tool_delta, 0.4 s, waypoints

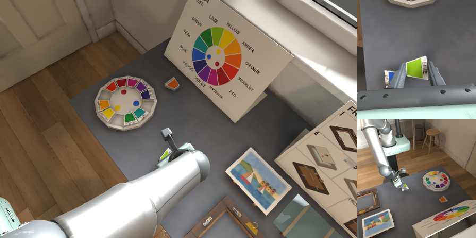R -10 717 192, -27 90 34, 78 0 62, 42. Camera 771, 3 91 42, 100 -3 0

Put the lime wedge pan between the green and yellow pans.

R528493495483500530490
